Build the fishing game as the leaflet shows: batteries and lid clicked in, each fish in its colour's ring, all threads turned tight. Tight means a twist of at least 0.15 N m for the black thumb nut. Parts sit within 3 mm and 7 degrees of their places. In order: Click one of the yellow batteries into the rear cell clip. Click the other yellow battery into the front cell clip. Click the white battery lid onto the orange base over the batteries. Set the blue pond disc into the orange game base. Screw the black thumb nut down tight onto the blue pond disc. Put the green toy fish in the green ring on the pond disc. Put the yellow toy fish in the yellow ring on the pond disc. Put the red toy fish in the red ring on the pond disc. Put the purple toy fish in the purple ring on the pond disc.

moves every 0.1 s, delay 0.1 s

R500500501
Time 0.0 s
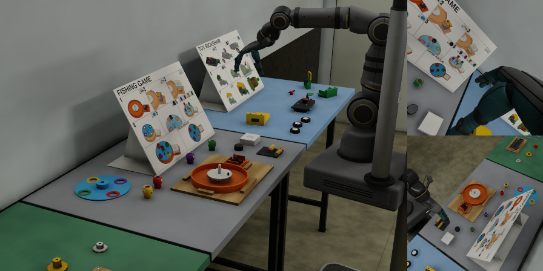C521 R539619716500600500419500558081t513490603i518589604m503590605e637577679

B500503500
B499511500
B497521500
B496532500
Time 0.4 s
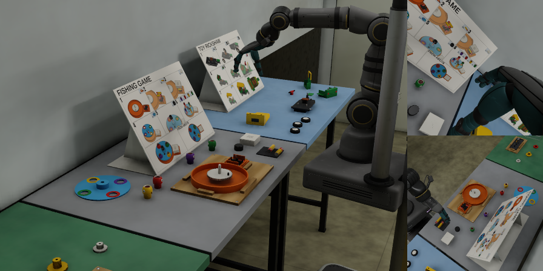C521 R537620713500600500419500558081t513490603i518589604m503590605e635577675

B495542501
B494551501
B494558501
B493563500
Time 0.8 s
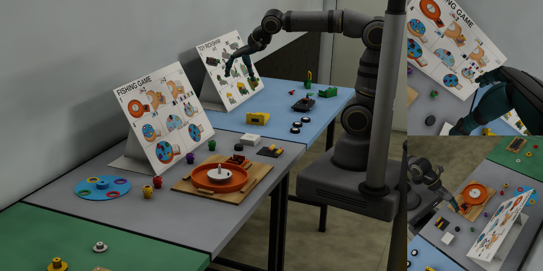C521 R527620695500600500419500558081t513490603i518589604m503590605e625577658

B492567500
B492569501
B492569501
B493568500
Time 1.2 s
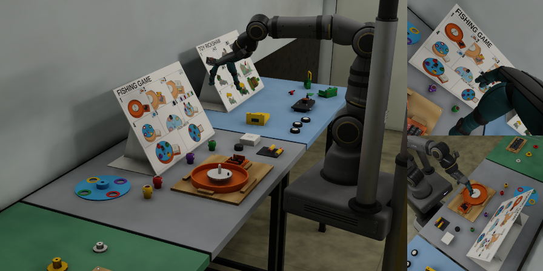C521 R515620672500600500419500558081t513490603i518589604m503590605e614577639

B493564500
B493559501
B494552501
B495544500
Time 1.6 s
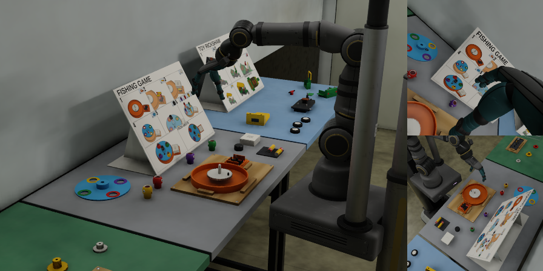C521 R502620649500600500419500558081t513490603i518589604m503590605e601577615

B496534500
B497524500
B499513500
hold
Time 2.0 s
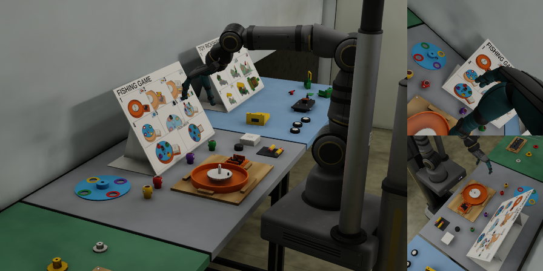C521 R495620637500600500419500558081t513490603i518589604m503590605e594577602

hold
hold
hold
hold
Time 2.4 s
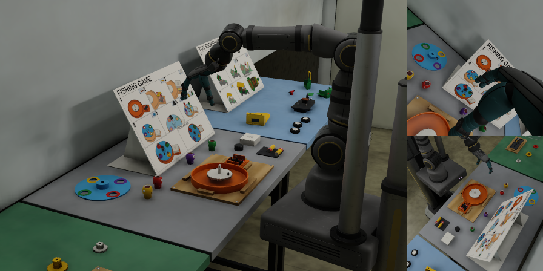C521 R495620637500600500419500558081t513490603i518589604m503590605e593577601

hold
Ri501500500m501500500
Ri502500500
Rm502500500
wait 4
R505489506t500502501i500495501m500497500
R511479512500499500500t500508501i500489501m500492500
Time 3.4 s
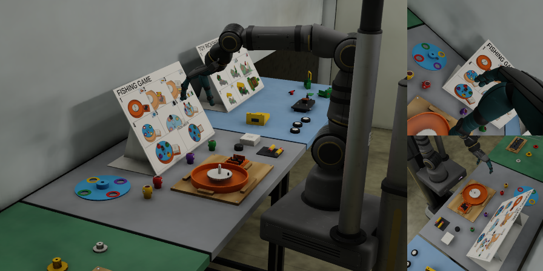C521 R495620637500600500419500558081t513490603i520589604m506590605e593577601

R523476525500498500500t500512501i500486501m500488500
R534481537500497500500t500511501i500488500m500488500
R542489545500497500500t500509500i500489500m500488500
R545494548500497500500t500505499i500489500m500488500
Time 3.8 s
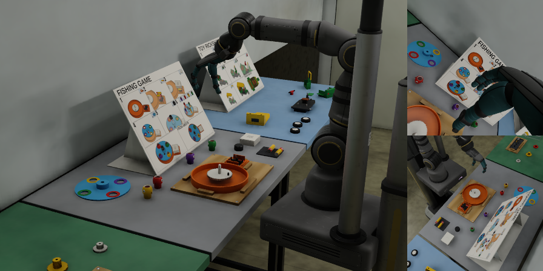C521 R504612646500600500417500556060t513502606i520573606m505576605e596578600

R545497548500497500500t500503498i500489500m500488500
R545499548500497499500t500508500i500488500m500488500
R546499548500497499500t500511500i500494500m500488500
R546500548500497499500t500511500i500494500m500495500
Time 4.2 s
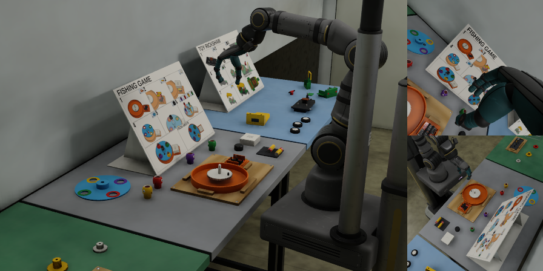C521 R520611663500600500415500553039t513509605i520559606m505562605e601579600

R545500548500496500500t500510500m500495500
R545501548500496500500t500502499i500497499m500498499
R545503548500497500500t501511498i499493498m500492498
R544508547501497499500t500504500i501500500m500499500
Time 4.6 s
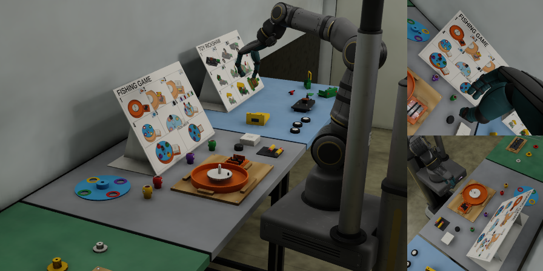C521 R539611681499600499412500548022t513520604i519553605m505554605e600578604

R540519543501497499500i501501501
R536532538501497499500t500505499i500499500m500499500
R529546531t500501500i500501500m500501500
R523554525500499500500
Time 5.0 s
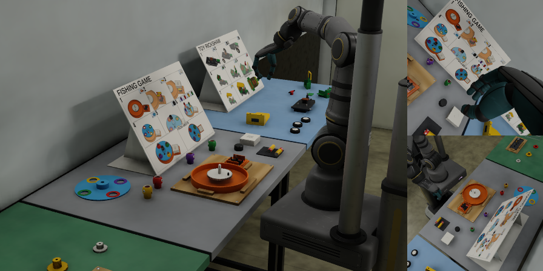C521 R552621695500600500411500545015t513525604i520553605m505553605e592577609

R517560519500499500500
R513562515
R510564511
R508565508e463510523
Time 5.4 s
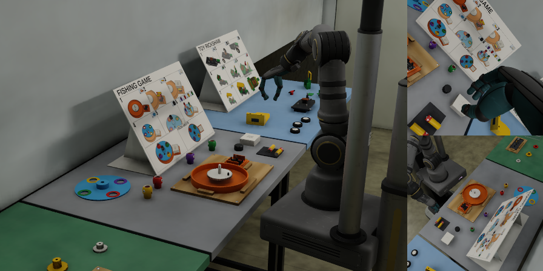C521 R557640700500600499410500544018t513524604i520555605m505555605e583578614

R506565506
R504565504
R502565503
R501561501
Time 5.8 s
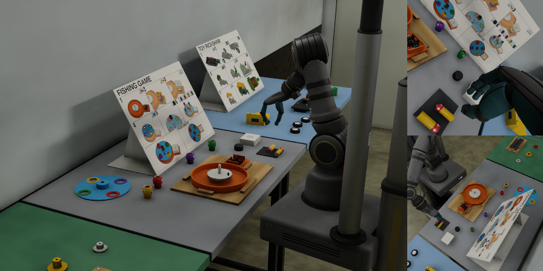C521 R559663702500600500410500544018t513524604i520555605m505555605e571582623

R501543501
R501521500
hold
hold
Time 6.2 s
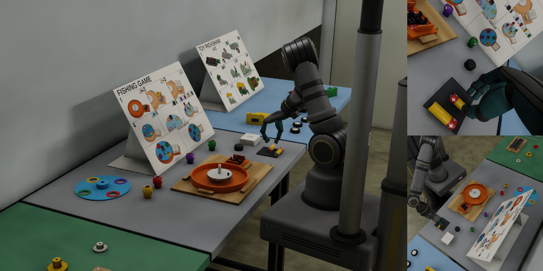C521 R559677702500600500410500544018t513524604i520555605m505555605e566587631

hold
R499499500500499500500
hold
R499503501
R499510501
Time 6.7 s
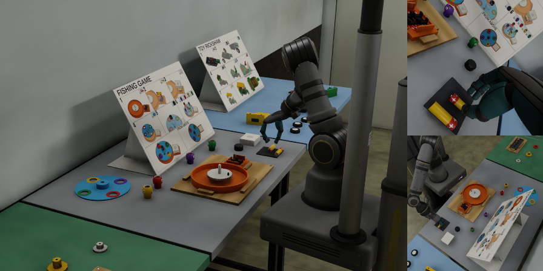C521 R559677702500600500410500544018t513524604i520555605m505555605e566587631

R499515501
R499517500
R500513500e493506506
hold
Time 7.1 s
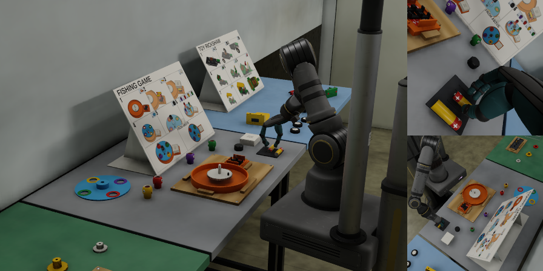C521 R559681702500600500410500544018t513524604i520555605m505555605e564588633

hold
hold
Rt500502500i500497500m500498500
Rt500504500i500495500m500496500
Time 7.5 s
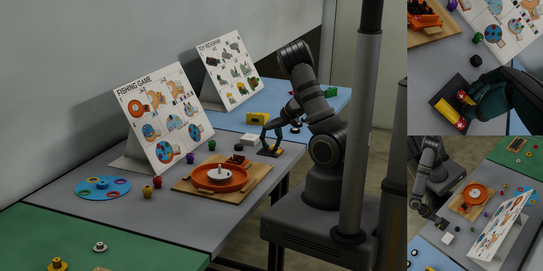C521 R559683702500600500410500544018t513524604i520554605m505555605e563589634

Ri500495500m500496500
Rt500504500i500495500m500495500
Rt500502500m500495500
Rt500499500i499500500m500498500
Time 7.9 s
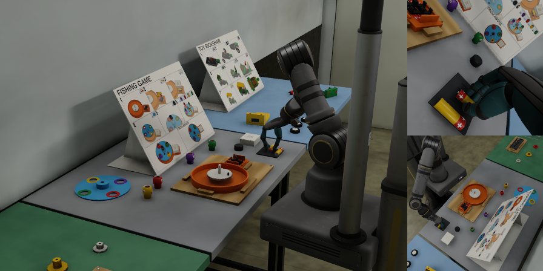C521 R559683702500600500410500544010t513527605i520550606m506550605e563589634

Rt500504499i499498499
R500501500t500506498i499497499m500500499
Rt500507498m500499499
Rm500498499
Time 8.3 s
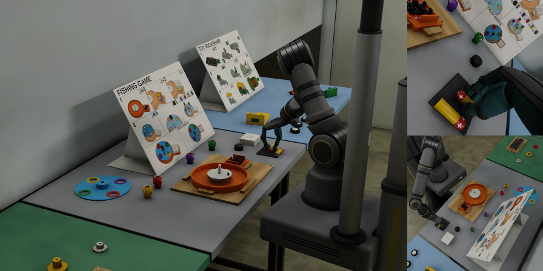C521 R559683702500600500410500544009t513528604i520549606m506550605e563589634

Rt500505499i500496499
Rt500504499
hold
hold
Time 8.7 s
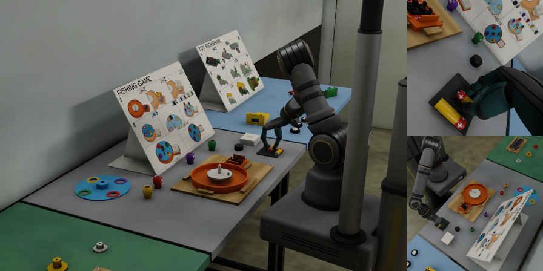C521 R559683702500600500410500544009t513528604i520549606m506549605e563589634

R498486499
R495472496
R485461487
R474460475500501500500
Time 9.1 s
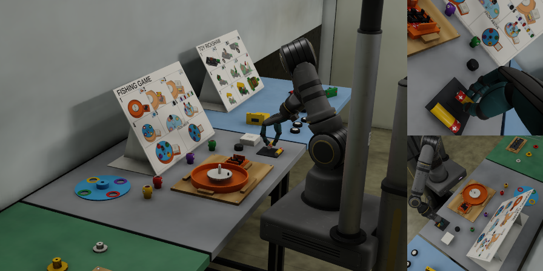C521 R558677701500600500410500544009t513528604i520548606m506550605e564587631

R464469464500502500500
R458480458500502500500
R454491455500502500500
R453497455500502500500
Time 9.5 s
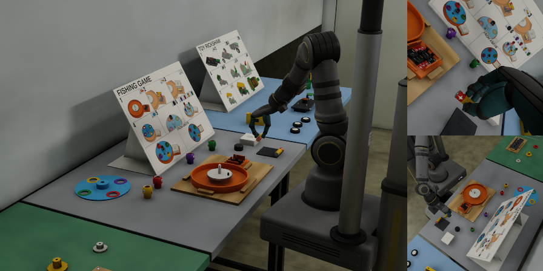C521 R545667689500600500411500546009t513527604i520548606m506550605e576579616

R453502455500502500500
R455507457499502500500
R464513465t501505499i499498499
R475518475
